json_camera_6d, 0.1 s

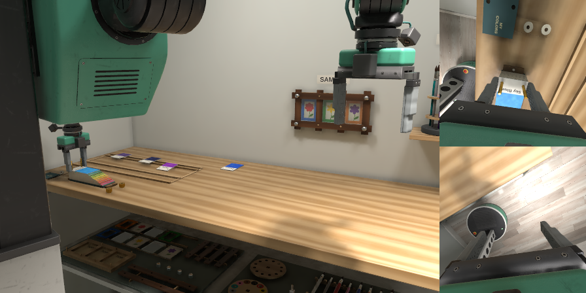R 262 -44 648, 1 98 22, 66 16 -73, 110. L -538 74 1404, 2 97 23, 51 -20 84, 57. Base. Camera 424, -1 -98 -22
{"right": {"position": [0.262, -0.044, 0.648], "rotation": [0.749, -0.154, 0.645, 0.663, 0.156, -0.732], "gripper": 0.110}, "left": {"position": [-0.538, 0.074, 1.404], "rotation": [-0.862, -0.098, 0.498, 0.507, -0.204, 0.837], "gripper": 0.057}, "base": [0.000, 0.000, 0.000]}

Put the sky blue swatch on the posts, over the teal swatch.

{"right": {"position": [0.262, -0.044, 0.648], "rotation": [0.749, -0.155, 0.644, 0.663, 0.157, -0.732], "gripper": 0.110}, "left": {"position": [-0.538, 0.074, 1.404], "rotation": [-0.861, -0.099, 0.499, 0.508, -0.203, 0.837], "gripper": 0.068}, "base": [0.000, 0.000, 0.000]}
